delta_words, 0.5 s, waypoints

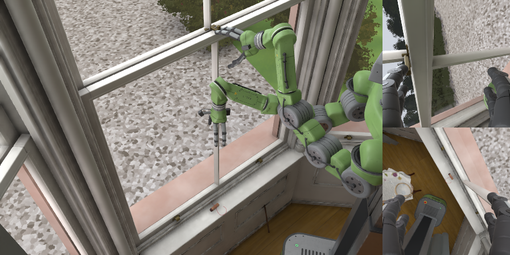R 50 1144 1124, -7 100 -5, -15 4 99, 126, tips 18 -74 147, 18 74 147, -18 74 147, -18 -74 147. L 98 748 1211, -74 44 51, 34 90 -28, 126, tips 18 74 147, 18 -69 148, -18 -74 147, -18 74 147. Camera 2399, -4 70 71, 100 6 0

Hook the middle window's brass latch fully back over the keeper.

R left 11 down 5 near 2 tipaway 0 L right 11 near 3 tipaway 1 ccw 4 tipright 3t500500500i500480492m500500500
